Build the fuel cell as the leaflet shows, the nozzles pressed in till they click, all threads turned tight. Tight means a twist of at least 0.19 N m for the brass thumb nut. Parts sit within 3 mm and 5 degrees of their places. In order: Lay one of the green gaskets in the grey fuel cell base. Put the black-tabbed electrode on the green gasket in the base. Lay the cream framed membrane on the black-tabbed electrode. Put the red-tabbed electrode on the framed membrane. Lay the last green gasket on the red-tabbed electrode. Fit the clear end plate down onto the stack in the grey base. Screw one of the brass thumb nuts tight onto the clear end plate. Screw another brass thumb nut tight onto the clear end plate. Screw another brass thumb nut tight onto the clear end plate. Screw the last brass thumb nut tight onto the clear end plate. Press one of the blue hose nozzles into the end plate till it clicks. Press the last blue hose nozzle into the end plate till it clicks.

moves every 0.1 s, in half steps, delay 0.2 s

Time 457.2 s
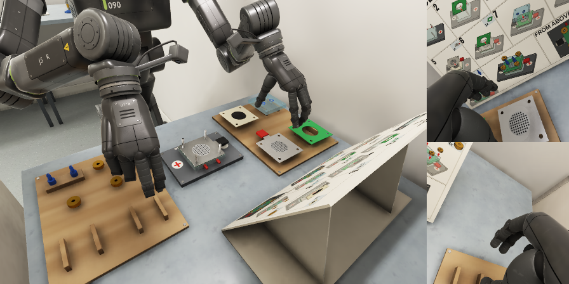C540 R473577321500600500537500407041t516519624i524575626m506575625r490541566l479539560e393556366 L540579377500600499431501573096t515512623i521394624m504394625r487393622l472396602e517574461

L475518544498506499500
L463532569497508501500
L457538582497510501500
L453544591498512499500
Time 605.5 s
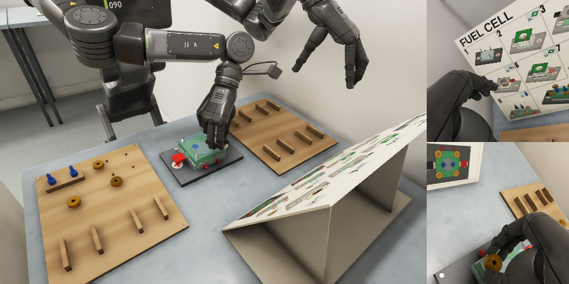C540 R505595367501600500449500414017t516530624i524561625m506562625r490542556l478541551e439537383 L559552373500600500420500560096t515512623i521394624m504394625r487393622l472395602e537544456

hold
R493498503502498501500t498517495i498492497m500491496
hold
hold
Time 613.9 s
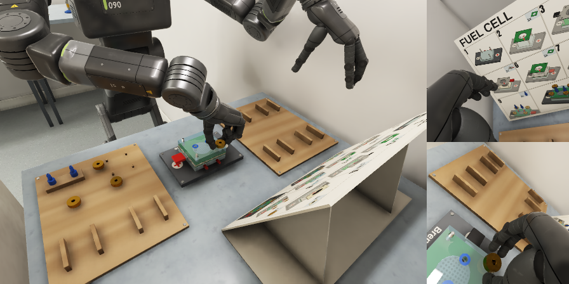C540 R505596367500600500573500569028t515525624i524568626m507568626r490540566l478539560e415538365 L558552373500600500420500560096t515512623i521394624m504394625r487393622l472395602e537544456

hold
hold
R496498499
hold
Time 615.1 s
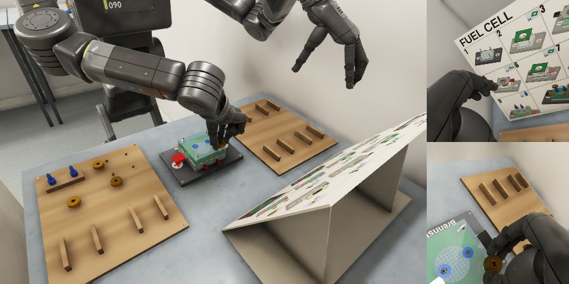C540 R505595368500600500555500584020t515527625i524560626m507563626r490540566l478539560e422538369 L559552373500600500420500560096t515512623i521394624m504394625r487393622l472395602e537544456

R496498499500586500500m500491497r500500497l501501497e438482470
R497496501500580500500t503516495i498490497m500491496r500500497
R497498501500578500500m500490496r500500497l500500498e468484486
R496498502500578500500r500500497l500500498e476512496
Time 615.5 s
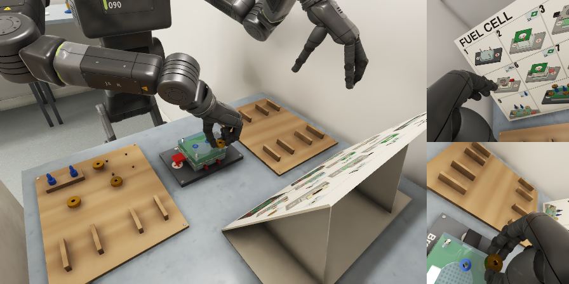C540 R505596367499600500591501542017t514531624i524561626m506563626r490540563l479540557e408538362 L558552373500600500420500560096t515512623i521394624m504394625r487393622l472395602e537544456

R496498502500580500500
R496498499500584500500r500501497l500501498
R496498499500592500500
R496498499500604500500i498489496r500501498l500501498
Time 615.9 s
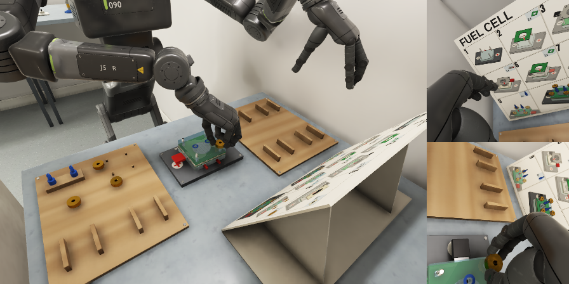C540 R505596368500600501600501490017t514531624i524561626m506563626r490540560l479540554e403538361 L559552373499600500420500560096t515512623i521394624m504394625r487393622l472395602e537544456

R496498499499612502500
R496498499499618502500r500501498l500501498
R496498499499620502500
R496498499499620502500e596514562
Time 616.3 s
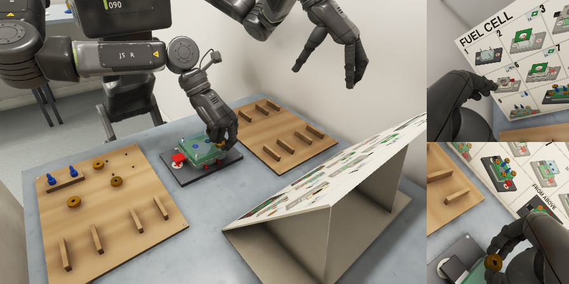C540 R505596368501600501571500430016t515531624i525561626m506563626r490541557l478541552e409543365 L559552373500600500420500560096t515512623i521394624m504394625r487393622l472395602e537544456

R494500501501620503500r499501499e600490563
R493500503501616503500e600460560
R493500503501614503500e596444562
R493498503501604503500e582450568
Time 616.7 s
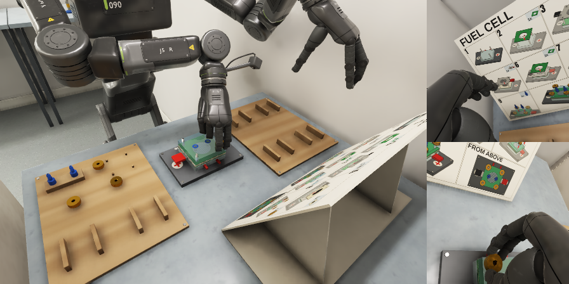C540 R505596367501600501497501400016t513530624i525560625m506563625r490542556l478542551e427545376 L559552373500600500420500560096t515512623i521394624m504394625r487393622l472395602e537544456

R493498503501566503500
R492498504502528501500t508517495i497491497r500501500
hold
hold
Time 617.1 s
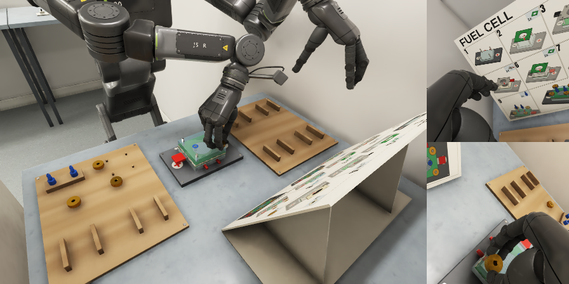C540 R505596367500600500436500423016t511530624i525559625m506563625r490542555l478542551e443537387 L559552373499600500420500560096t515512623i521394624m504394625r487393622l472395602e537544456

hold
R492498504500490500500t505509498i498495498m500495498
R493498503500474500500t499500500i500499500m500501500
R493498503502440501500t499499500i500501500e461494454
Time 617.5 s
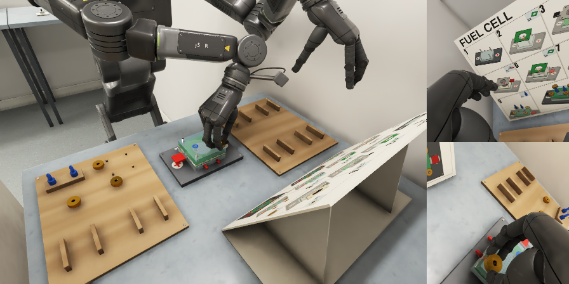C540 R505596367500600500434500425016t512530624i525560625m506563625r490543556l478542551e443537388 L559552373500600500420500560096t515512623i521394624m504394625r487393622l472395602e537544456

R493498503502410501500t499499500i500501500m500502500
R494498501500390500500t500498500i500502500m500502500
R497500501501384498500t500498500m500503500e419478426
R499498502501384498500t500497500i499503499m500504500
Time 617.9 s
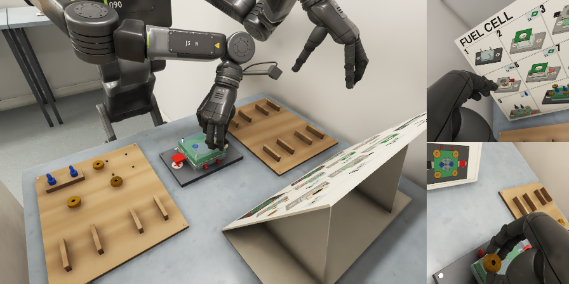C540 R505595367500600500465500407020t511528624i526562626m506564626r490543556l478542551e436536379 L558551373500600500420500560096t515512623i521394624m504394625r487393622l472395602e537544456

R498498503500384500500t500499500e417472441
R498496503500384500500
R498496503501386498500t502500500i500503500r500498504l500498504e423476460
R496496502501394498500
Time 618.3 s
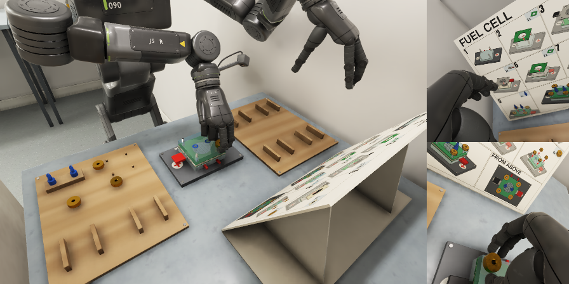C540 R505596367500600500542500409026t511526624i525565625m506568626r490543556l478542551e420531366 L558552373500600500420500560096t515512623i521394624m504394625r487393622l472395602e537544456

R497498501501400498500t502500500m500499500e458468479
R497498501501412498500t502500500i499500500r500498503l501500502
R498496499501424498500r500498504
R500496500501432498500l501500502
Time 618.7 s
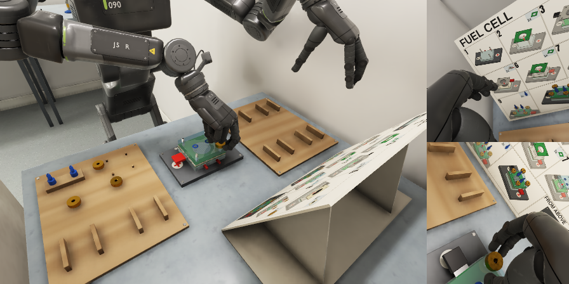C540 R504596368499600500592501461028t513526624i525568625m506569626r490541559l478540555e408526360 L558552373500600500420500560096t515512623i521394624m504394625r487393622l472395602e537544456

R500496500499436497500
R500496500499434497500r500500502l500500502
R497498501499432497500e510560514
R499498502501428498500l500500502e525566524
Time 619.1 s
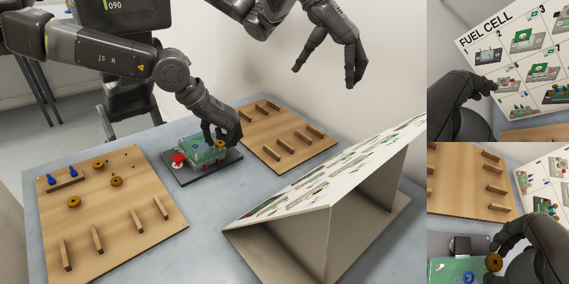C540 R505596367499600500599501510027t514526624i524568625m506568626r490539563l479540557e406525359 L558552373500600500420500560096t515512623i521394624m504394625r487393622l472395602e537544456

R497498501500418500500r500501501e550564536
R499498502498404499500r500501501
R498500503498420499500l501499501
R498498503498458499500
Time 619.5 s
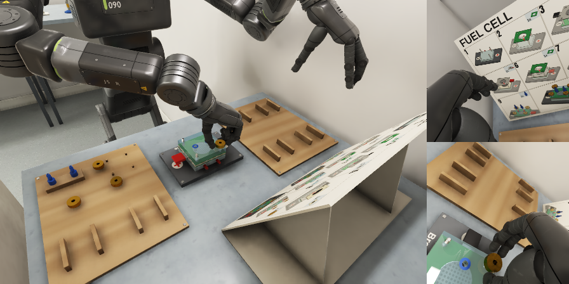C540 R505596367500600500583500556027t514526624i524568625m506568626r490539565l478540559e411537363 L558551373500600500420500560096t515512623i521394624m504394625r487393622l472395602e537544456

R497496501
R494496501500498500500
hold
R497498501
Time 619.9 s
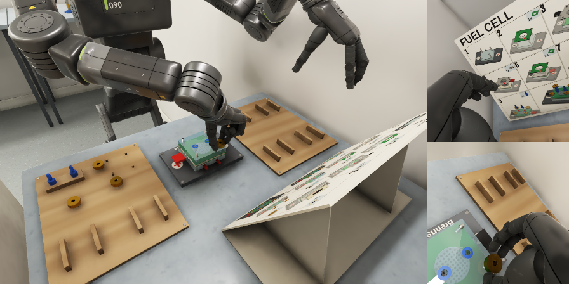C540 R505596367500600500558500582027t514526624i524568625m506568626r490540566l479539560e421538368 L559552373500600500420500560096t515512623i521394624m504394625r487393622l472395602e537544456

hold
Rt501503500i500498500m500496499
R497498501500502500500t501504500i500496500m500494499
R497498501500506500500t500504500m500495500
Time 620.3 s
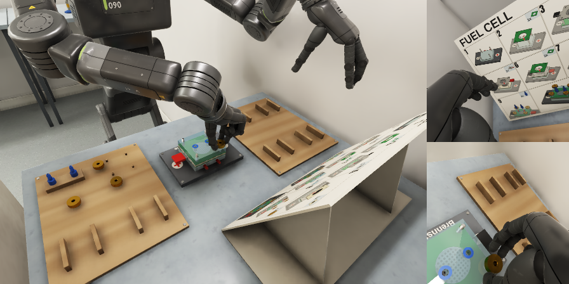C540 R505596367500600501557499582027t514526624i524568625m506568626r490540566l479539560e421538369 L558552373500600500420500560096t515512623i521394624m504394625r487393622l472395602e537544456

R497498501500512500500t500499500i500496500m500496500
R497498501500524500500i500496500m500501500
R497498501500554500500i500496500
R496498499500580500500t501503500i499500500m500498500
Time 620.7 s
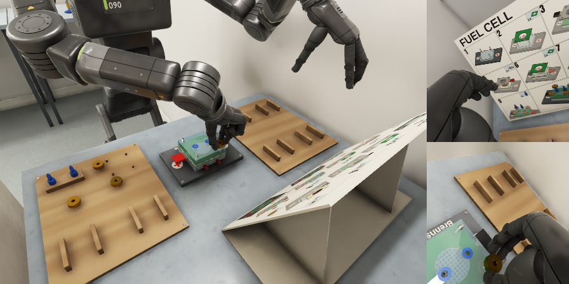C540 R505596367500600501560499580021t515527624i524564625m506564626r490540566l479539560e420538368 L558552373500600500420500560096t515512623i521394624m504394625r487393622l472395602e537544456

R496496499500590500500t501509498i499498499m500494498r500500499l500500499e430484467
R496496499500586500500t501515496i499495498m499491497r500500497l500500497
R497496501500580500500t502516495i499492497m499490496l501500497
R497498501500578500500m499489496r500500497e480490491
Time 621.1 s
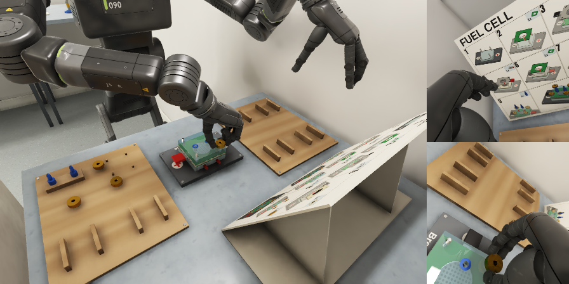C540 R505596368500600500590500544020t515529624i523563625m507564626r490540566l479539560e408538362 L558552373500600500420500560096t515512623i521394624m504394625r487393622l472395602e537544456

R497498498500578500500r500500497l501501497
R496498495500580500500t504514496i499495499m500487495
R497498493500588500500t505514496i499496499r500500497l500500498
R496498492499600502500t507514496r500501497l500500498
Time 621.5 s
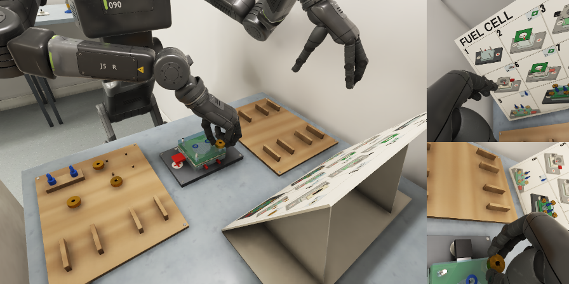C540 R505596369500600501600500492016t513531623i524559624m506565626r490540562l479539556e403535360 L559552373500600500420500560096t515512623i521394624m504394625r487393622l472395602e537544456

R496498495499608502500
R494498494499616502500e572522536
R492498490499618502500r500501498l500501498e582516546
R488500489498620503500t501509497i499499500e587518557
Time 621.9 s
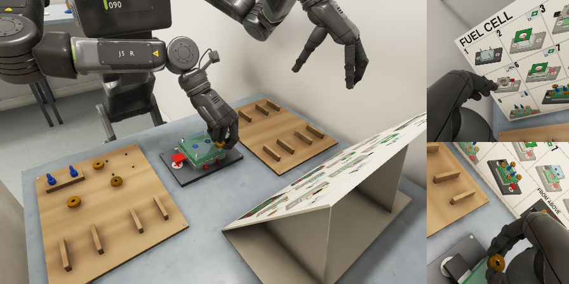C540 R505596369501600501575500434015t514532623i524558624m508566627r490540558l479540553e409540364 L559552373500600500420500560096t515512623i521394624m504394625r487393622l472395602e537544456

R486500493499620504500t501511497i499499500m497483493e592510564
R485502497501618506500t501513496r499501499l500501499e597482563
R482502498501616506500e593464565
R484500502502612504500i499497499r499502499e589462572
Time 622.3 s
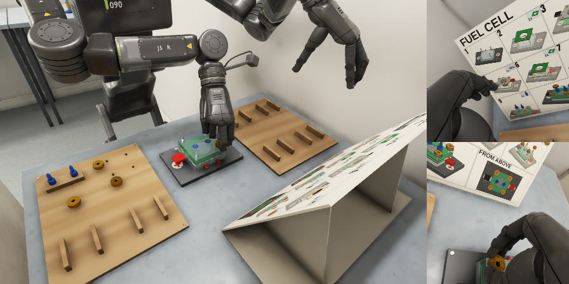C540 R507595368502600500507500400013t517534623i523556624m508566627r490541557l478541551e426543374 L559552373499600500420500560096t515512623i521394624m504394625r487393622l472395602e537544456

R485500504502586504500m499486494e568474563
R488500507501546503500t503516495r500501500e538490540
Ri499494498m500489495
hold
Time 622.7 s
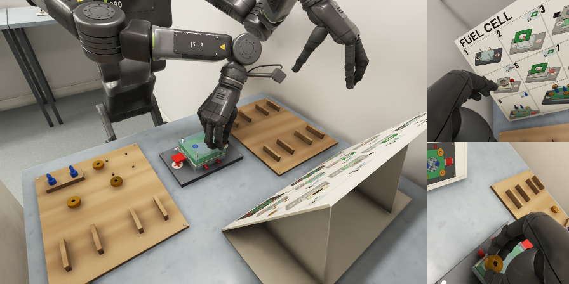C540 R505595367501600500439501421017t515530624i524561625m506562625r490543556l478542551e441536385 L558552373500600500420500560096t515512623i521394624m504394625r487393622l472395602e537544456

hold
R492500504503492502500t503512497i499496499m499492497
R493500503503476502500t501504499i499499499m500498499
R493500503502440501500t500499500i500501500m500501500
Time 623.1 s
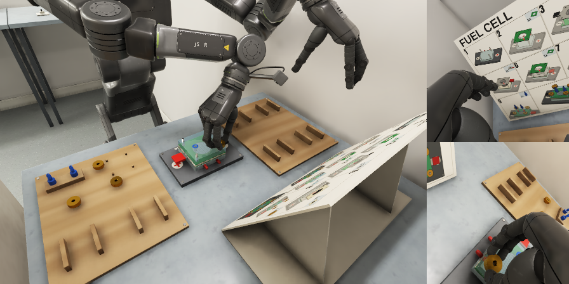C540 R505595367501600499434500424017t514530624i524560625m507562625r490543556l478542551e443536387 L558552373500600500420500560096t515512623i521394624m504394625r487393622l472395602e537544456

R493500503500404500500t499499500i500501500m500501500
R493500503500384500500t499498500i500502500m500502500e421480420
R496500502500378500500t499498500i500502500m500503500
R498498503500378500500t499497500i500502500m500503500
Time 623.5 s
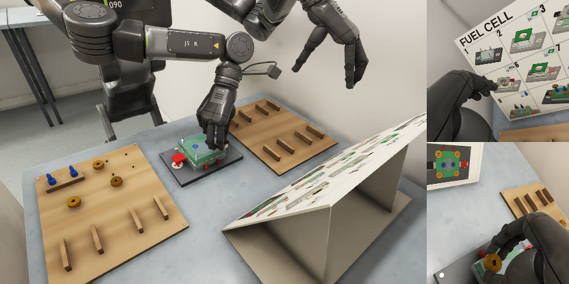C540 R505596367501600500476500403021t515527624i525563625m506564626r490543556l478542551e431535375 L558552373500600500420500560096t515512623i521394624m504394625r487393622l472395602e537544456

R498496503500380500500t500498500i500502500e413476444
R498496503500380500500t500500499
R497496501500382500500t500501500e426472462
R497498501501398498500m500501500e452466475
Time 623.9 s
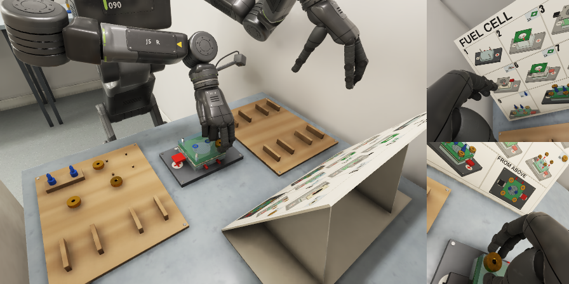C540 R505596367500600500548500412026t514525624i525566625m506567626r490543556l478542551e418531365 L558552373500600500420500560096t515512623i521394624m504394625r487393622l472395602e537544456

R497496501501412498500i500501500r500499501l500499501
R500496500501424498500
R502494501501448498500i499500500e495484497
hold
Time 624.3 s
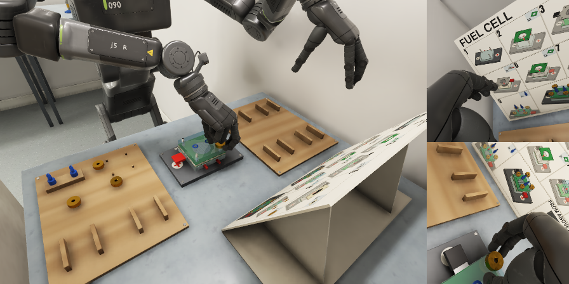C540 R504596368499600500594501466027t514526624i525567625m506568626r490543556l478541551e407525359 L558552373500600500420500560096t515512623i521394624m504394625r487393622l472395602e537544456

R500496500501494498500r500500502l501500502
Rr500500504l501499504
Rt501500500i500501500r500499503l500499503
R497498501r500497504l501498503
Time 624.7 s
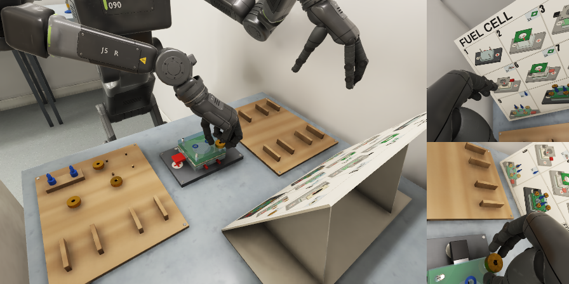C540 R505596368500600500599500489027t514526624i524567625m506568626r490542557l478541552e406523359 L558552373500600500420500560096t515512623i521394624m504394625r487393622l472395602e537544456

Rt501504500i500495500m500495499r500498506l501499505
R497498501498504499500m500494499
R499498502498508499500t500504500i500495500m500495500r500501503
R496498502500512500500t500504500i500499500m500501500
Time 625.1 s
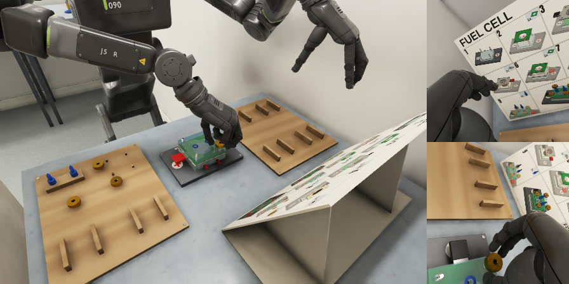C540 R505596367500600501599500489025t515527624i524567625m506567625r490539563l479539557e406523359 L558552373500600500420500560096t515512623i521394624m504394625r487393622l472395602e537544456

R496498502501528503500t500504499i499497499m500498499
R496500502501556503500t501510497i499494498m500494497r500500497l500500498e504546508
R499498502500584500500t502510497i499492498m500492497l501500497e516564516
R498498499498604499500r500500497
